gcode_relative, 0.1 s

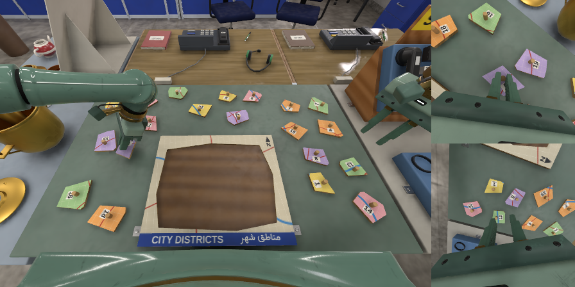R 390 -373 187, -3 6 -100, 86 50 1, 29. L 447 294 56, -26 50 -83, 89 46 0, 11. Base. Head 0 57. Camera 161 0 499, 54 0 -84, 0 -100 0

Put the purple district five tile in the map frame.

T2 G91 G1 X3.4 Y-10.7 Z3.4 A0.0 B0.0 C-6.6 S0.1
